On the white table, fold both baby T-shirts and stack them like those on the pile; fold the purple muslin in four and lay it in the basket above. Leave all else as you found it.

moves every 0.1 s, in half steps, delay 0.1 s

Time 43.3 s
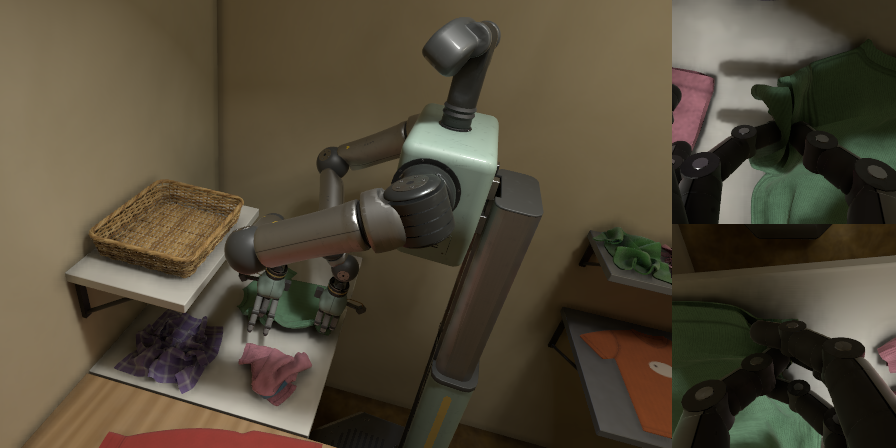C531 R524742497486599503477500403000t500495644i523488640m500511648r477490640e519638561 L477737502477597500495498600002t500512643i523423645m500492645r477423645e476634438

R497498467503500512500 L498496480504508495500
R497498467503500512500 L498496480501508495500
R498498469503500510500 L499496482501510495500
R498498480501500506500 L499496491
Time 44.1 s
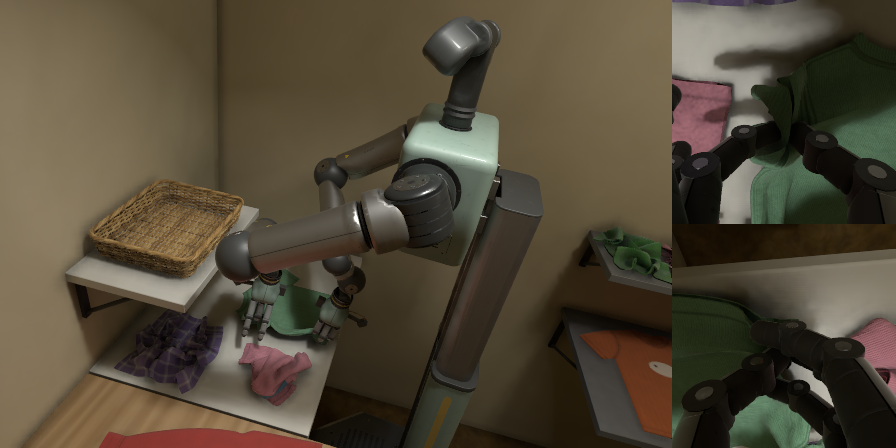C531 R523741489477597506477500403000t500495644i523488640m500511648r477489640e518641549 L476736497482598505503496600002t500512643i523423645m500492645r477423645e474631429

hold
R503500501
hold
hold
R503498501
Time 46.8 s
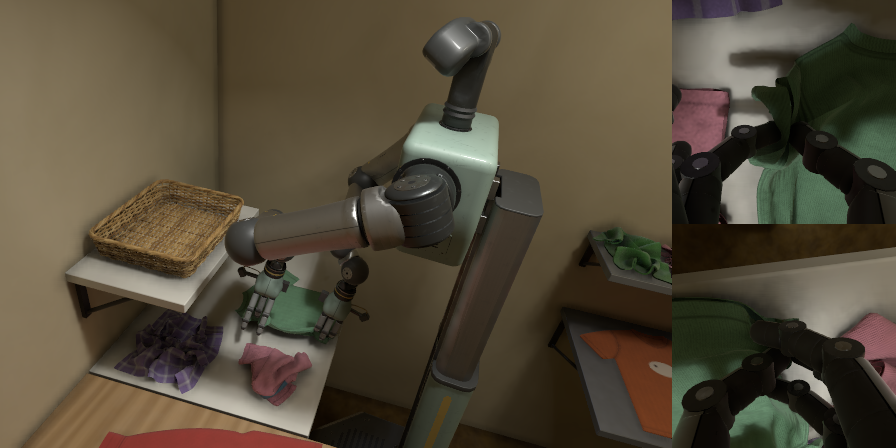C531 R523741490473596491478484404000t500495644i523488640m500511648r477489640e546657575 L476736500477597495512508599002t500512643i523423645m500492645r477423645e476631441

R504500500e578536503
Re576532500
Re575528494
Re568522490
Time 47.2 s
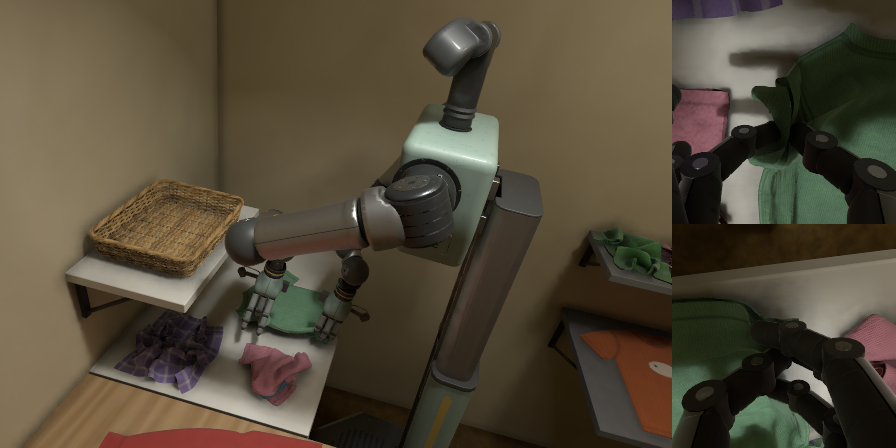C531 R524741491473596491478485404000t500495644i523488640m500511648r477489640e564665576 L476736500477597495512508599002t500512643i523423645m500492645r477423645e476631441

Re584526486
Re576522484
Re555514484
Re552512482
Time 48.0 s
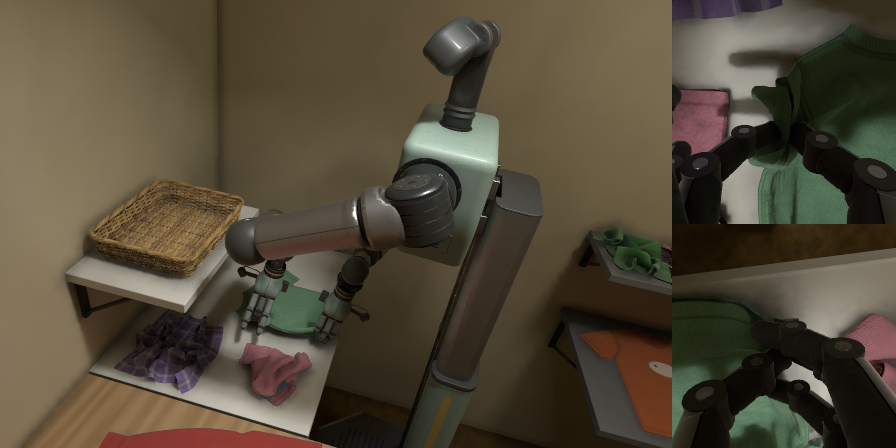C531 R523741491473596490478484404000t500495644i523488640m500511648r477489640e590673569 L476736500477597495512508599002t500512643i523423645m500492645r477423645e476631441

hold
hold
hold
R502498499
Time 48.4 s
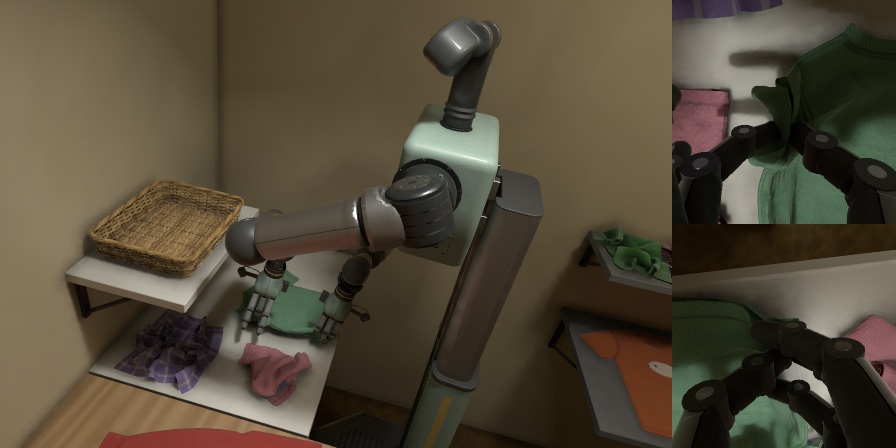C531 R523741491473596491479484403000t500495644i523488640m500511648r477489640e592673568 L476736500477597495512508599002t500512643i523423645m500492645r477423645e476631441

hold
L503498501
R505500504494500501500 L501500506494504501500
R504502511486498504500 L504504514489508502500
R506502515483498503500 L507504519488508503500
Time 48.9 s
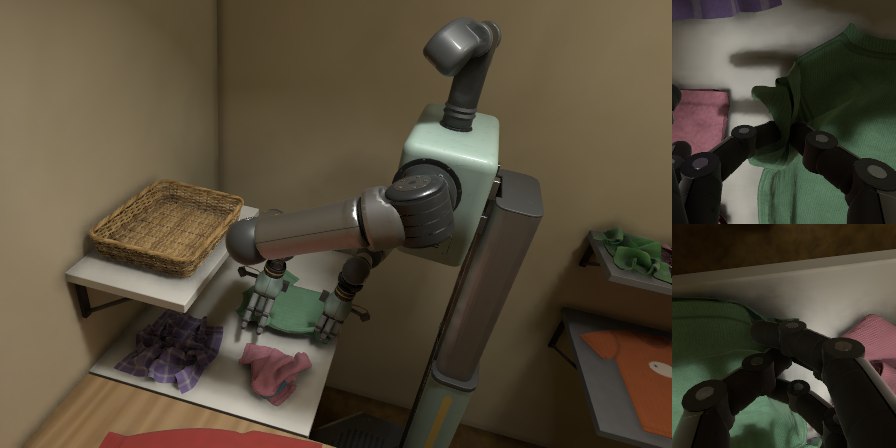C531 R523741491472595489479483404000t500495644i523488640m500511648r477489640e593673569 L476736501477597493513510599002t500512643i523423645m500492645r477423645e476631443

R507502517483498503500 L506502518488508503500e516492555
R506502515484498505500 L505502516488508503500e517488557
R506502515484498505500 L502502515488506503500e518490552
L502502511e513494534
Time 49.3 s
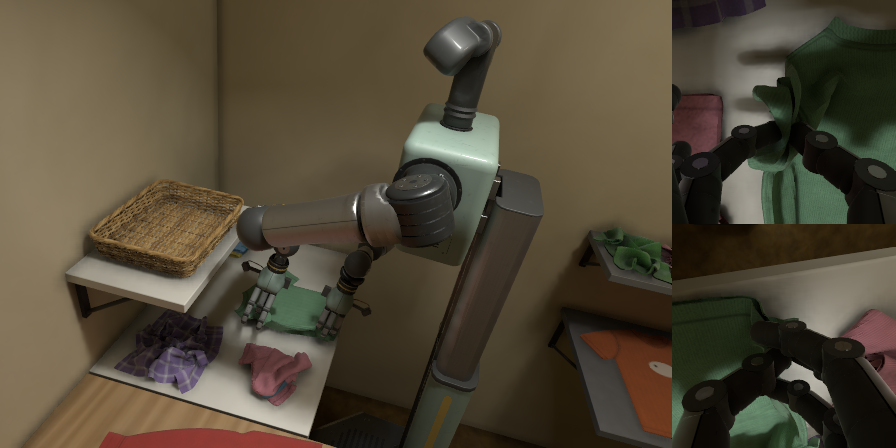C531 R524742494470593477481470406000t500495644i523488640m500511648r477489640e603670571 L477737505474596486519519596002t500511643i523423645m500492645r477423645e480630455

L501498502498502501500
L501498497
hold
hold
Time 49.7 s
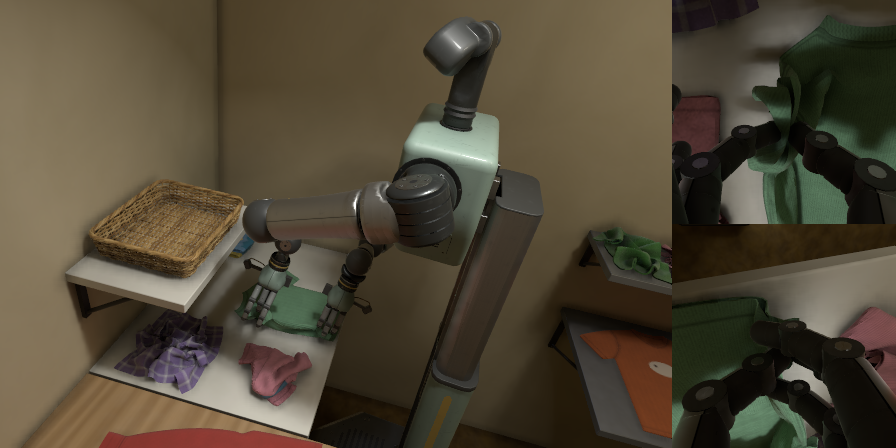C531 R525742495469591473482466408000t500496644i523488640m500512648r477489640e605669573 L477737506474595483521523595002t500511643i523423645m500492645r477423645e481629459

hold
hold
hold
L503498498
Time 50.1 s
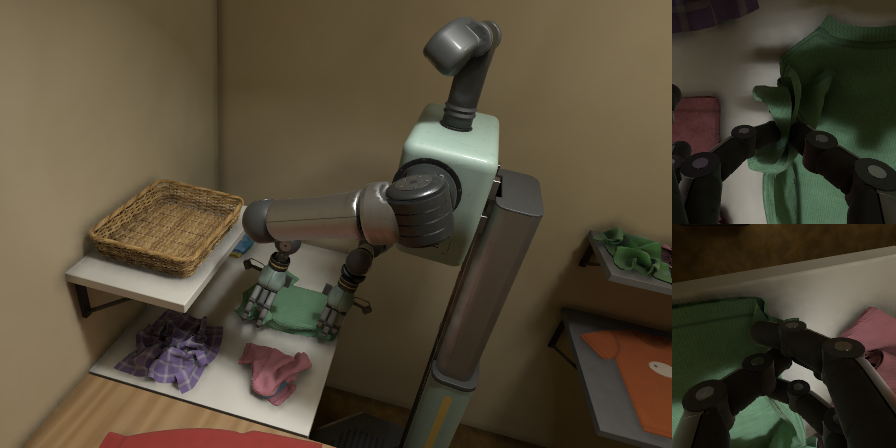C531 R525742495469591473482466408000t500496644i523488640m500512648r477489640e605669573 L477738506474595483521523595002t500511643i523423645m500492645r477423645e481629459

hold
hold
hold
Re506502494
Re516504484
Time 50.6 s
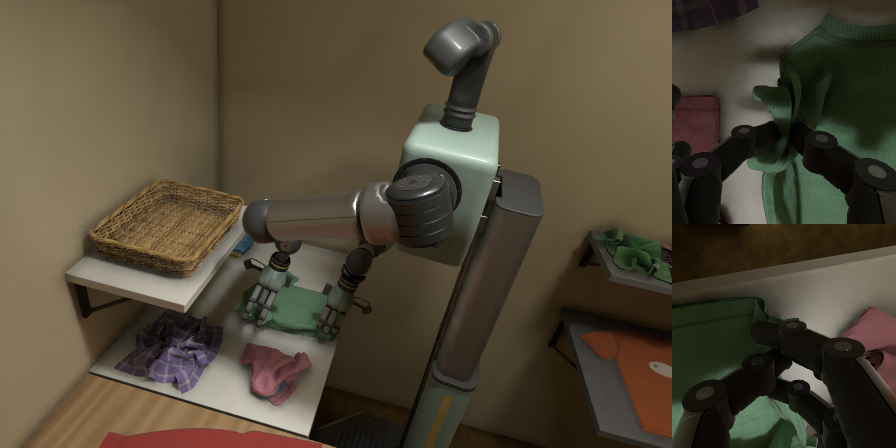C531 R525742495469591473482466408000t500496644i523488640m500512648r477489640e605669573 L477738506474595483521523595002t500511643i523423645m500492645r477423645e481629459

Re529506470
Re535508461
Re534506462
hold
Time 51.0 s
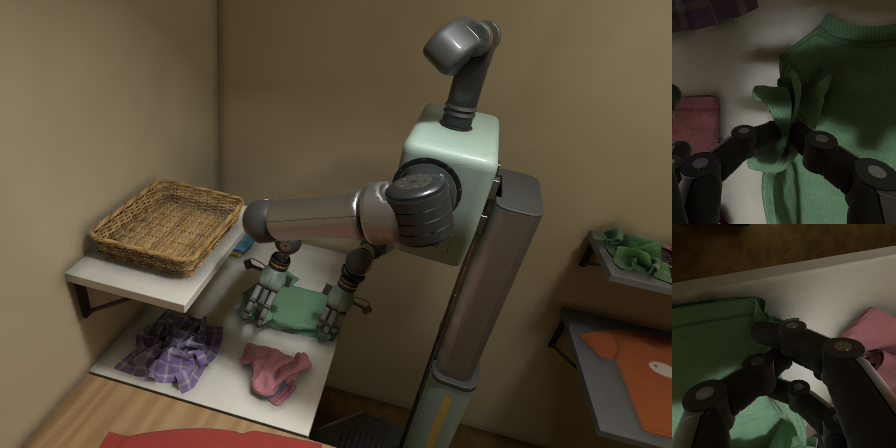C531 R525742495470591473482466408000t500496644i523488640m500512648r477489640e610670567 L477738506474595483521523595002t500511643i523423645m500492645r477423645e481629459

hold
hold
hold
hold
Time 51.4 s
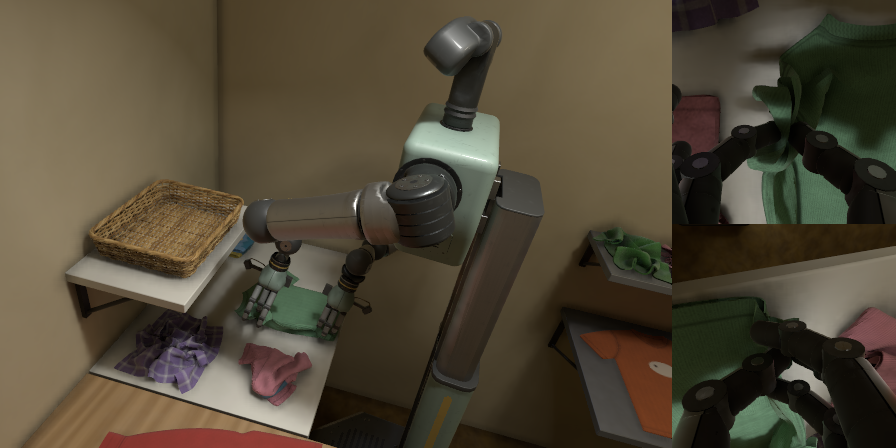C531 R525742495469591473482466408000t500496644i523488640m500512648r477489640e612671564 L477738506474595483521523595002t500511643i523423645m500492645r477423645e481629459

R506504506490500503500 L502508508494506501500
R508510514481498507500 L505518516485510502500
R511514519476496507500e523486519 L506522522482512501500t500490496
R509512520476498507500t500525483 L506520522483512503500
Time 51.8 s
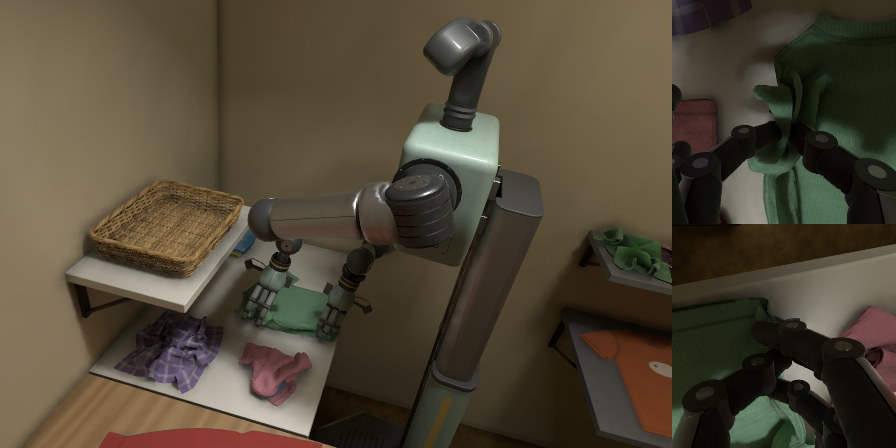C531 R525743497468588466483460410000t500496644i523488640m500512648r477489640e615669566 L477740508472594479524528593002t500511643i523423645m500492645r477423645e485631465

R508512518473498506500 L506520518483512503500
R509512516476498507500t500521486 L505518516485512502500
R505506509486498504500t500514491m500473488 L503510510491508501500
L503502501
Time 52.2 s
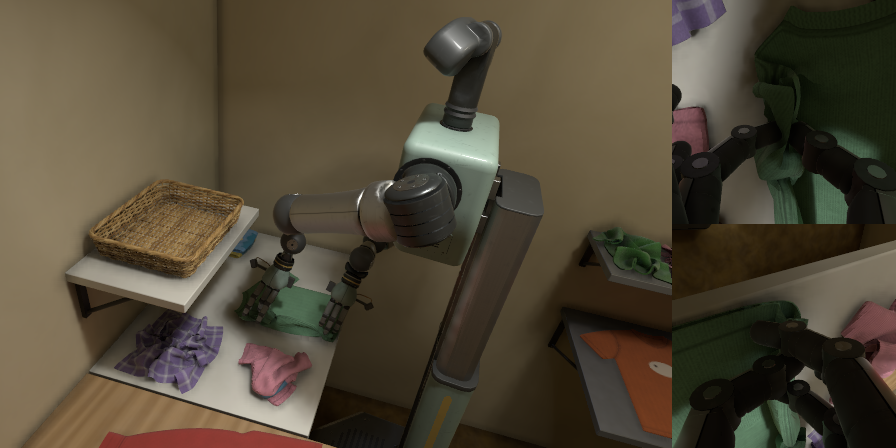C531 R527746501464579450487443419000t500505639i523488640m500514650r477489640e618666571 L477744513469590470532540586002t500511643i523423645m500492645r477423645e497634477

Rt500515489i500498499m500471487r500498499
Rt500518488m500469486r500497499
Ri500499500
hold
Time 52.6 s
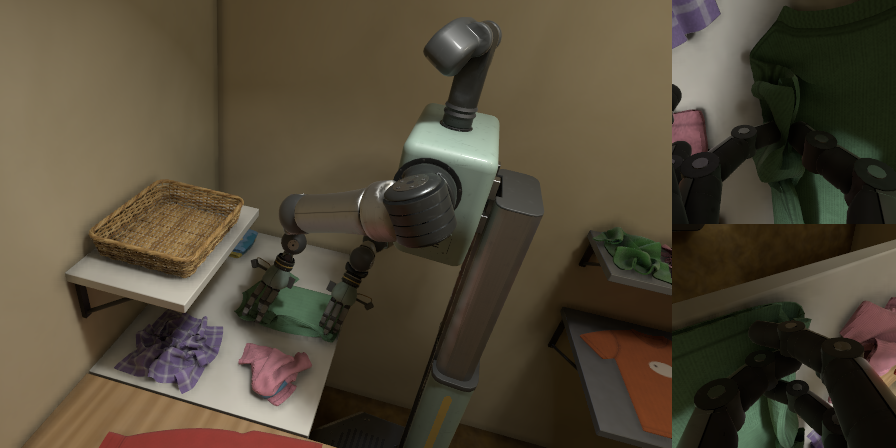C531 R527746501464578449488442420000t500504641i523487639m500515651r477488639e618666572 L477745513468590470533541585002t500511643i523423645m500492645r477423645e499635478

Rm500468486r500499500
hold
hold
hold
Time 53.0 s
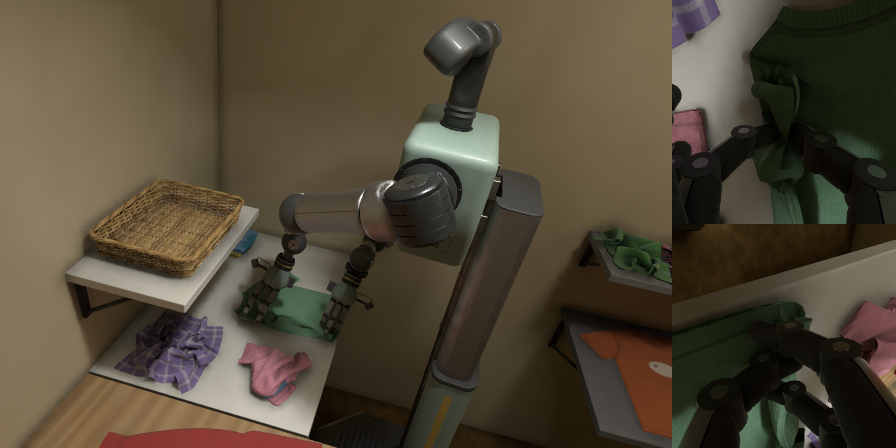C531 R527746501464578449488442420000t500505641i523487639m500516652r477486639e618666572 L478745513468590470533541585002t500511643i523423645m500492645r477423645e499635478

R501500497t500517487
hold
hold
hold
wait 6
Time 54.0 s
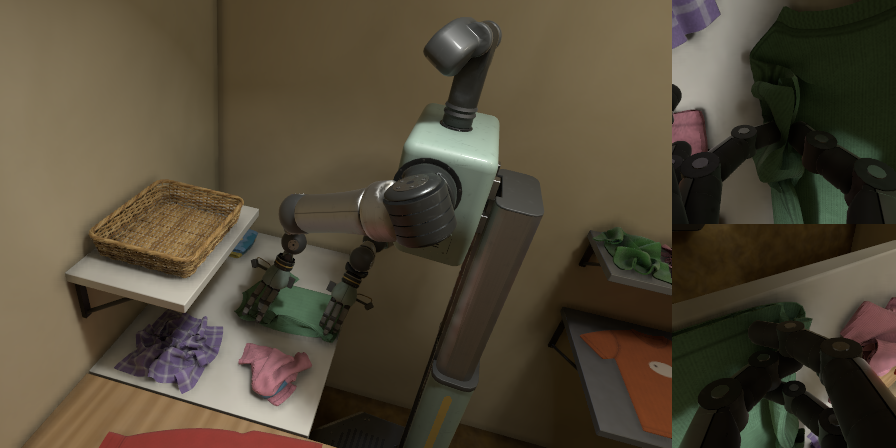C531 R527746501464578449488442420000t500505641i523487639m500516652r477486639e618666572 L478745513468590470533541585002t500511643i523423645m500492645r477423645e499635478

hold
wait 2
R503498501503500501500 L502498503503502501500
R505498504506500499500 L503496510505504501500
R506500506506500499500 L502496511505504501500
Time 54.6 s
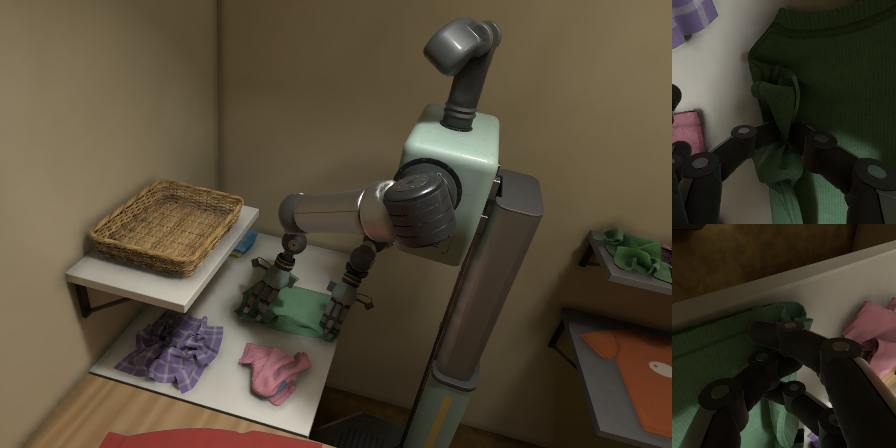C531 R527746502464579450488443419000t500505642i523487639m500516652r477486639e618666572 L478745514468590471534540585002t500511643i523423645m500492645r477423645e498635478

R504500507506500499500 L502496511505504501500
R504498507506502499500 L503498510505504501500
R503498505506502499500 L503498510504504500500
R504500502 L503498505
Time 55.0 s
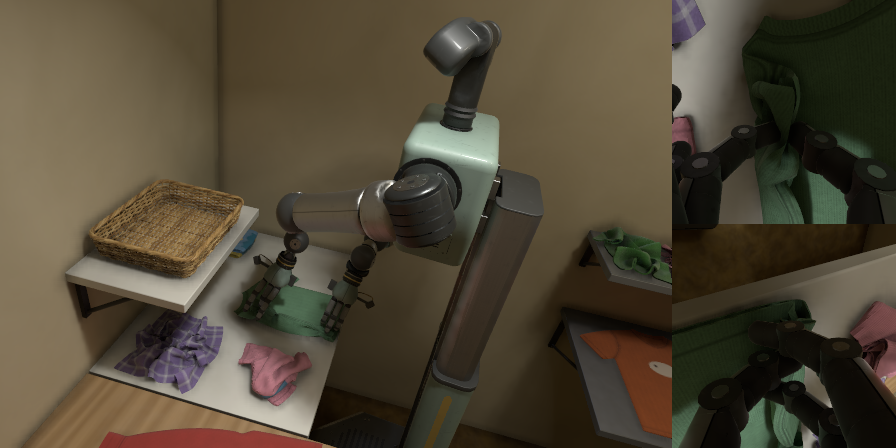C531 R528746504465581453487446417000t500505642i523487639m500516652r477486639e619665573 L478745517466591475536537586002t500511643i523423645m500492645r477423645e497634477

L503498501502502499500
hold
hold
hold
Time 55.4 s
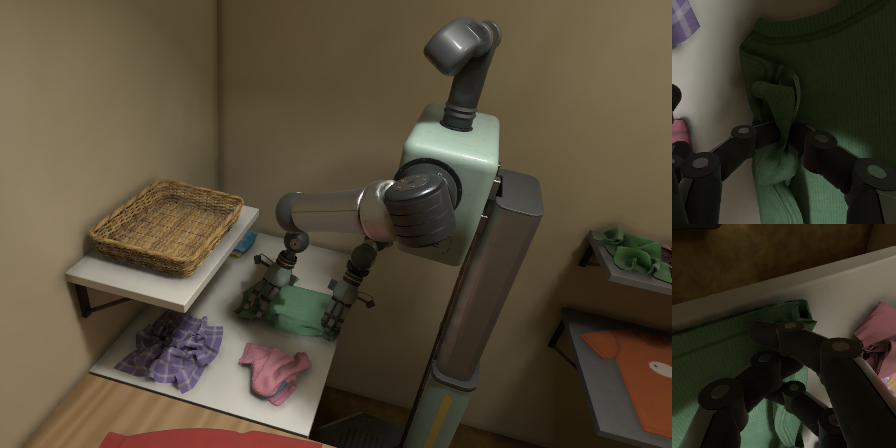C531 R528746504465582454486447416000t500506642i523487639m500516652r477486639e619665573 L478744517467591477537536586002t500511643i523423645m500492645r477423645e497633477

hold
R501498497 L501498497
R500498496 L500498496
hold
hold
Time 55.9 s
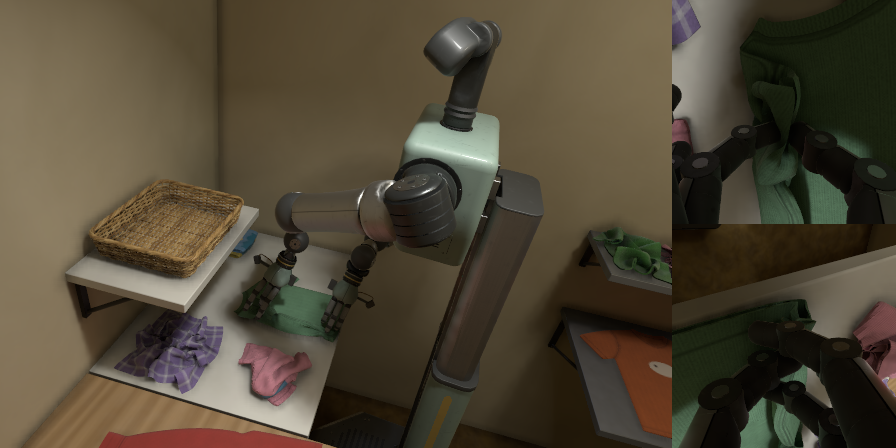C531 R528746504465582454486447416000t500505642i523487639m500516652r477486639e619665573 L478744517467591477537536586002t500511643i523423645m500492645r477423645e497633477

hold
Lt500493497i500497499m500513494r500497499
Lt500505500i500488494m500498499r500488494
Lt500518501i500482489m500481501r500483490
Lt500523502i500482488m500475502r500484490
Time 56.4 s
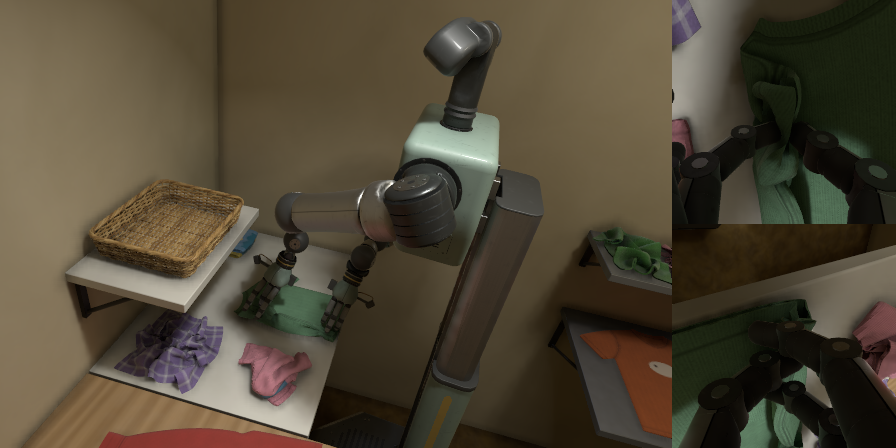C531 R528746504465582454486447416000t500506642i523487639m500516652r477486639e619665572 L478744517467591477537536586005t500513644i523416642m500491645r477416642e496633477

Lt500520501i500487491m500478502r500487491
Lt500512501i500491493m500488501r500490492
Lt500505500i500495496m500496500
hold
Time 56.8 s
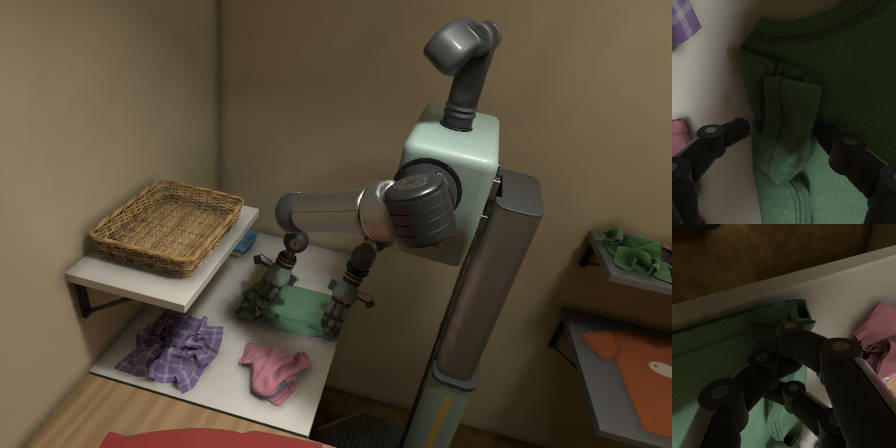C531 R528746504465582454486447416000t500505642i523487639m500516652r477486639e619665572 L478744517467591477537536586048t500534645i523399631m500467647r477399631e496633477

hold
hold
hold
hold
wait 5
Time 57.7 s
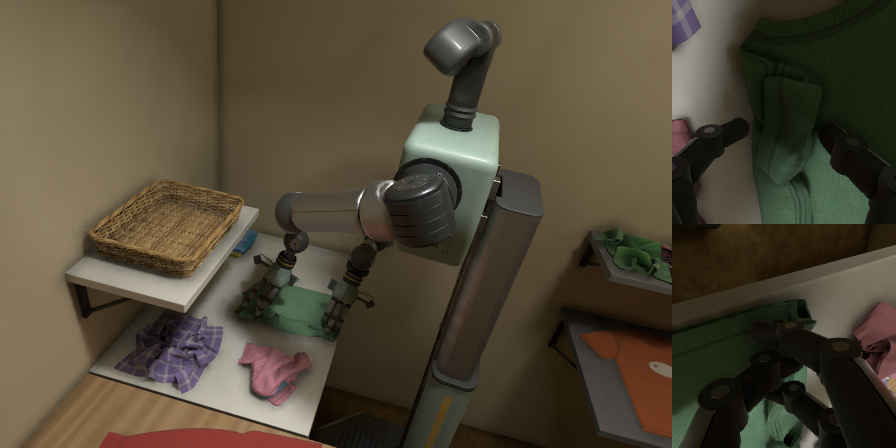C531 R528746504465582454486447416000t500505642i523487639m500516652r477486639e619665572 L478744517467591477537536586049t500535645i523397629m500467647r477399631e496633477

hold
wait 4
L500502496510498501500
L500504496517496502500
R501500497 L499506494521494500500
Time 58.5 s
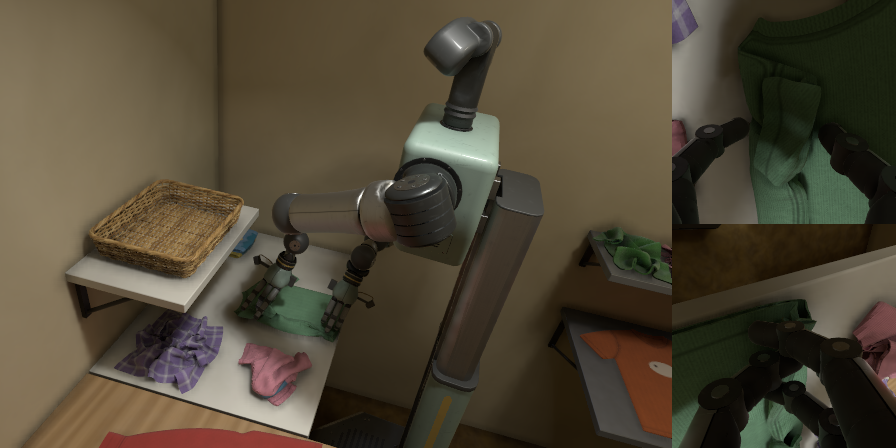C531 R528746504465582454486447416000t500505642i523487639m500516652r477486639e619665572 L478745517466592480536532588049t500535645i523397629m500467647r477399631e495633475

L499506494520496498500
L500506493520496498500
L501506495521494500500
L501506495521494500500
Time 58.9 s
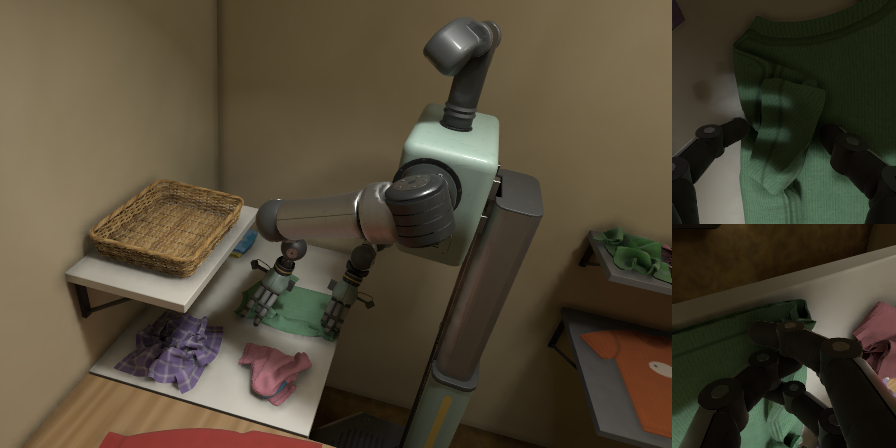C531 R528746504465582454486447416000t500505642i523487639m500516652r477486639e619665572 L478747516468594493533518593049t500535645i523398629m500467647r477399631e487633466

L501506495520496498500
L502504503513498499500
L504502514
L508498521
